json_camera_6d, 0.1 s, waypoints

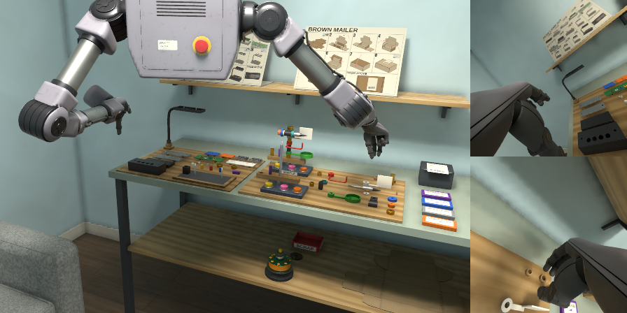R 549 -10 1599, 14 98 17, 64 -22 74, 28, tips 15 25 125, 22 68 126, 5 68 125, -11 40 66, -27 38 59. L -428 -136 1543, 1 67 74, -6 74 -67, 96, tips 15 12 123, 26 -105 124, 5 -106 125, -16 -106 122, -40 -102 103. Base. Camera 1377, 2 -95 -30
{"right": {"position": [0.549, -0.010, 1.599], "rotation": [-0.757, -0.005, 0.653, 0.638, -0.222, 0.738], "gripper": 0.028, "thumb": [0.015, 0.025, 0.125], "index": [0.022, 0.068, 0.126], "middle": [0.005, 0.068, 0.125], "ring": [-0.011, 0.040, 0.066], "little": [-0.027, 0.038, 0.059]}, "left": {"position": [-0.428, -0.136, 1.543], "rotation": [0.998, 0.040, -0.046, -0.061, 0.740, -0.670], "gripper": 0.096, "thumb": [0.015, 0.012, 0.123], "index": [0.026, -0.105, 0.124], "middle": [0.005, -0.106, 0.125], "ring": [-0.016, -0.106, 0.122], "little": [-0.040, -0.102, 0.103]}, "base": [0.000, 0.000, 0.000]}

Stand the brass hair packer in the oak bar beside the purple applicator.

{"right": {"position": [0.619, 0.039, 1.595], "rotation": [-0.718, -0.020, 0.696, 0.684, -0.206, 0.700], "gripper": 0.028, "thumb": [0.015, 0.025, 0.125], "index": [0.022, 0.069, 0.126], "middle": [0.005, 0.068, 0.125], "ring": [-0.011, 0.040, 0.066], "little": [-0.027, 0.038, 0.059]}, "left": {"position": [-0.429, -0.137, 1.543], "rotation": [0.998, 0.048, -0.047, -0.067, 0.741, -0.668], "gripper": 0.096, "thumb": [0.015, 0.012, 0.123], "index": [0.026, -0.105, 0.124], "middle": [0.005, -0.106, 0.125], "ring": [-0.016, -0.106, 0.122], "little": [-0.040, -0.102, 0.103]}, "base": [0.000, 0.000, 0.001]}
